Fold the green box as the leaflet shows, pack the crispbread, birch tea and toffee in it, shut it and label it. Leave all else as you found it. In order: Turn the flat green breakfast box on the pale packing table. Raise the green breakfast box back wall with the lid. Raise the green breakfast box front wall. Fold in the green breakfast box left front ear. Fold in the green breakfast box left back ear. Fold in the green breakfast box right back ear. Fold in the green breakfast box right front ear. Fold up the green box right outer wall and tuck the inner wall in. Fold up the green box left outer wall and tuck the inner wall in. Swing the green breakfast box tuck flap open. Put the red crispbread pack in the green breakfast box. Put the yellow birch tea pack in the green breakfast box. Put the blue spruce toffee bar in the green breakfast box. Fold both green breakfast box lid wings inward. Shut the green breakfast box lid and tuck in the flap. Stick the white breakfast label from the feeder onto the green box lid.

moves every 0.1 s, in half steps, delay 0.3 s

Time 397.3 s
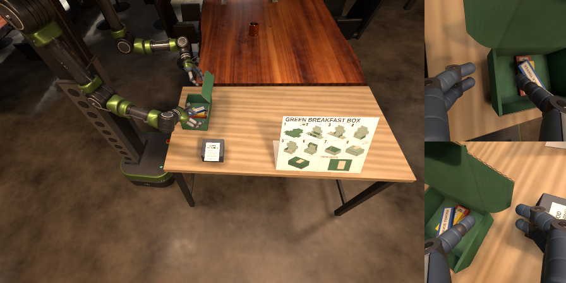C556 R465710434564569535540509409057t500463646i512536647m488536647e357660432 L466714516547580463463480409055t500537646i512464647m488464647e362662550

L540484517500532476500
L528488513501522484500
hold
hold
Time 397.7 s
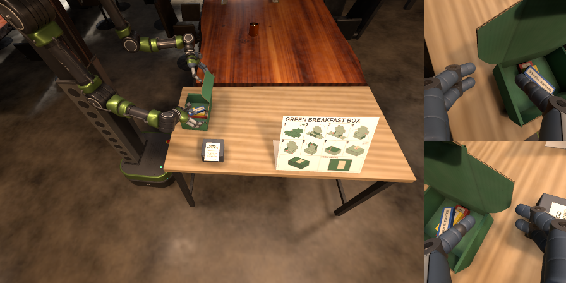C556 R465710434564569535540509409057t500463646i512536647m488536647e357660432 L473712520551572453445486418055t500537646i512464647m488464647e369661551

L498498500500500498500
hold
L498498500
hold
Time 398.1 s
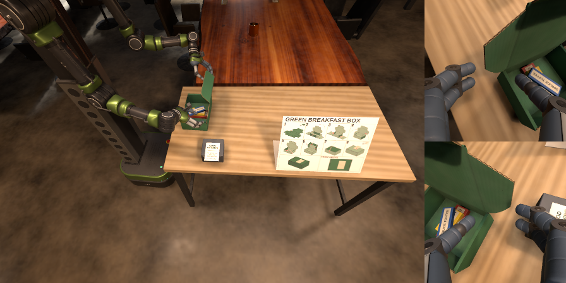C556 R465710434564569535540509409057t500463646i512536647m488536647e357660432 L477710521551569448436490424055t500537646i512464647m488464647e375660552

R514498500 L512498498
R541498497 L537498494
R563498500 L554498483
R569500512 L556500469
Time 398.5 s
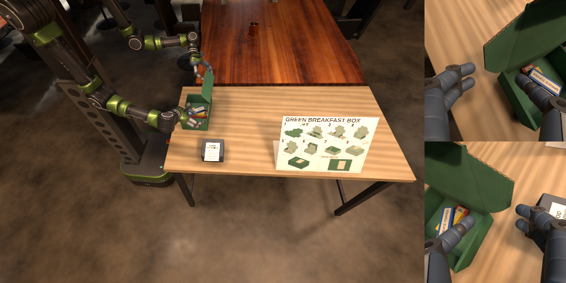C556 R465710434564569535540509409057t500463646i512536647m488536647e358660432 L477710521552568449436491423055t500537646i512464647m488464647e375660552

R559500532 L545500451
R541498556 L525498435
R524496565498506500500 L507496432502492498500
R509496558496518499500 L495496442504480499500
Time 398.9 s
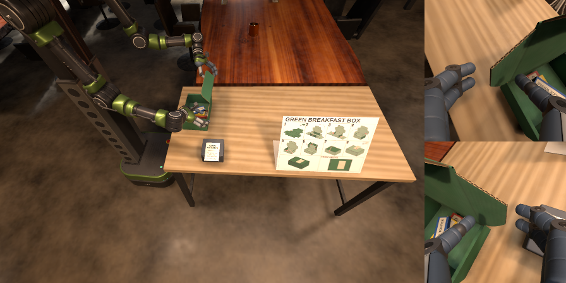C556 R475710434564569535540509409057t500463646i512536647m488536647e365658430 L486710518552568449436491423055t500537646i512464647m488464647e382659552

R497496542494530499500 L489496460504468499500
R489496527494538499500 L488496476504462499500
R487496520494540499500 L486496486507462497500
R487496516494540501500 L486496489507462497500
